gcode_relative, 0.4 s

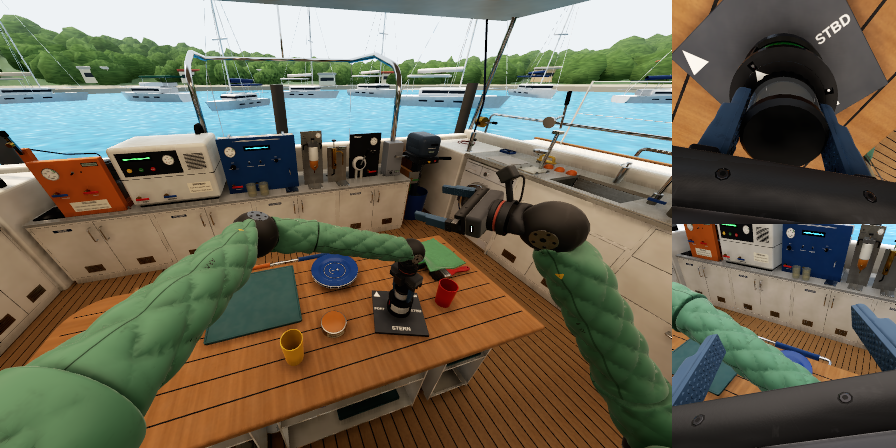R 630 -239 568, 76 63 -16, 65 -72 25, 110. L 738 -257 119, -1 0 -100, -82 -58 1, 56. Camera 154 -6 812, 84 0 -54, 0 -100 0

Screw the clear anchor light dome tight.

T1 G91 G1 X0.0 Y0.1 Z0.0
T2 G91 G1 X0.0 Y0.1 Z0.0 A0.0 B0.0 C0.0 S68.3
